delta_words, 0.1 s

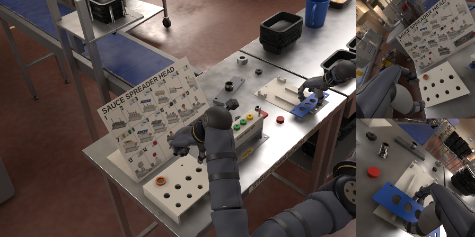R 447 1040 1241, -2 100 1, -69 -2 73, 52, tips 15 11 124, 23 78 125, 6 78 125, -10 41 60, -21 40 54. L -35 822 775, 0 100 0, 79 0 -61, 44, tips 15 -17 125, 24 -76 126, 7 -76 125, -10 -40 66, -22 -39 60. Base. Camera 1070, -6 66 75, 100 9 0

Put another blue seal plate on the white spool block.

R right 1 up 10 close 15t500511499i500495499m500495499r500501498l500501498 L right 0 open 1t500500500m500500500r500499499l500500500 B500500500
